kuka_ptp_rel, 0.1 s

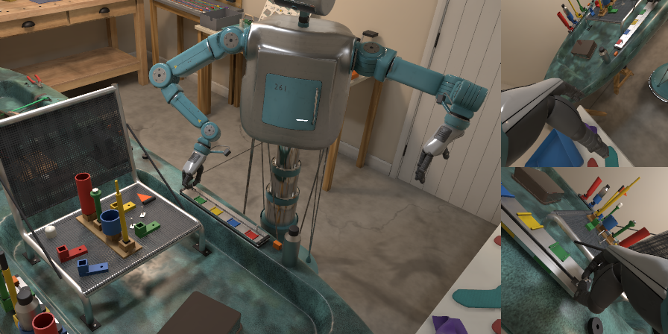R joints 18 61 -78 119 -15 -73 110, 300 -314 9, 8 -5 -100, 91 -41 9, 0, tips 18 34 106, 19 55 108, 7 44 63. L joints 71 71 -48 87 91 -94 -27, 431 460 355, -23 20 -95, -73 61 31, 96, tips 15 12 123, 21 -106 124, 4 -106 125. Torso joints 468. Base. Camera 1650 159 1066, -82 -15 -55, -23 97 6

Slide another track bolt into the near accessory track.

R: GRIP(8.6)
R: SET_thumb({thumb_x 0.0, thumb_y -1.7, thumb_z 0.0})
R: SET_index({index_x -0.1, index_y 2.7, index_z 0.0})
R: SET_middle({middle_x 0.0, middle_y -0.5, middle_z 3.0})
